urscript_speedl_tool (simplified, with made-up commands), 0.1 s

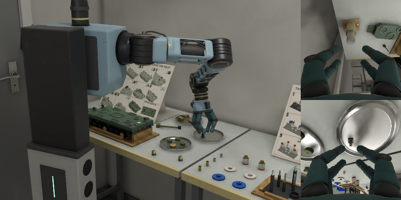R 239 623 1528, 13 95 -29, 91 0 42, 23, tips 19 -19 131, 19 20 131, -19 19 131, -19 -20 131. L -386 511 1936, -19 97 -17, 68 0 -73, 48, tips 19 32 131, 19 -32 131, -19 -32 131, -19 31 131. Base. Camera 1449, 0 30 95, 100 0 0

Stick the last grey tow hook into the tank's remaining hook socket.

right: speedl(in_tool([0.012, -0.003, 0.034, 0.00, 0.00, 0.00]), a=5)
right: rq_move(219)
right: set_thumb([0.000, 0.019, 0.000])
right: set_index([0.000, -0.014, 0.000])
right: set_middle([0.000, -0.018, 0.000])
right: set_ring([0.000, 0.018, 0.000])
left: speedl(in_tool([0.003, 0.000, 0.000, 0.00, 0.00, 0.00]), a=5)
left: rq_move(145)
left: set_thumb([0.000, 0.000, 0.000])
left: set_index([0.000, 0.000, 0.000])
left: set_middle([0.000, 0.000, 0.000])
left: set_ring([0.000, 0.000, 0.000])
set_base([0.000, 0.000, 0.00])
